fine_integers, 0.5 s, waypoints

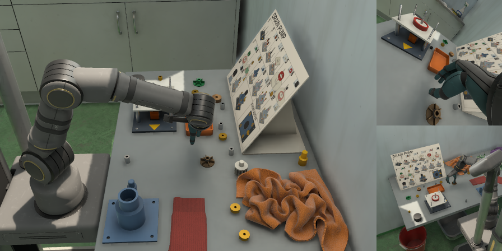R 442 108 61, -14 3 -99, 26 97 0, 24, tips 13 21 105, 18 57 105, 3 58 105. Base. Camera 410 -754 809, 1 77 -63, 100 -3 -1
44162,10809,6063,-3855,-29690,-224,2415,1262,2093,10469,1786,5733,10534,308,5802,10549,0,0,0

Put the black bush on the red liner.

40647,31115,5144,-1857,-27520,-375,2448,1245,2058,10469,1789,5726,10536,305,5794,10552,-1,2,0
